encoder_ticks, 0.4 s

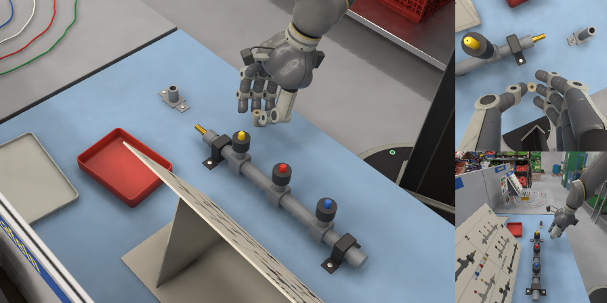R joints 19 43 -29 114 53 18 38, 456 -413 64, 16 -27 -95, -72 -69 7, 14, tips 0 -19 176, 30 16 178, 0 19 178, -30 16 177. Torso joints 857. Camera 1212 -143 865, -60 -27 -76, -43 90 3
2268,2538,1716,3348,2655,2252,2476,14,0,-19,176,30,16,178,0,19,178,-30,16,177,857

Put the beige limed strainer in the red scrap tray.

2207,2603,1589,3170,2507,2451,2578,0,0,-16,175,30,15,178,0,16,177,-30,15,177,857
